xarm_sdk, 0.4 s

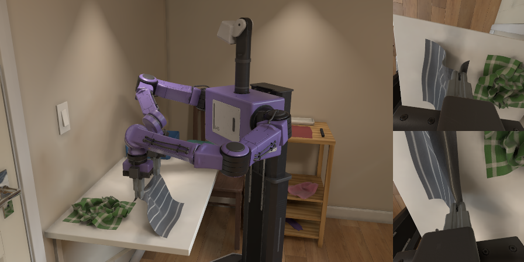R 430 -46 930, 1 0 -100, 75 -66 0, 2. L 558 98 930, 1 0 -100, 75 -66 1, 2. Base. Camera 953 1180 1526, -48 -82 -31, -86 50 0
right.set_servo_cartesian([430.1, -45.5, 929.9, 179.8, -0.3, 48.5])
right.set_gripper_position(20)
left.set_servo_cartesian([558.3, 97.8, 930.3, 179.7, -0.2, 48.4])
left.set_gripper_position(19)
base.move(0.0, 0.0, 0.0)

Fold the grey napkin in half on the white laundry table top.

right.set_servo_cartesian([429.5, -74.8, 972.2, 179.9, 0.0, 48.4])
right.set_gripper_position(28)
left.set_servo_cartesian([557.9, 68.9, 972.5, 179.8, -0.1, 48.4])
left.set_gripper_position(27)
base.move(0.1, 0.0, 0.0)
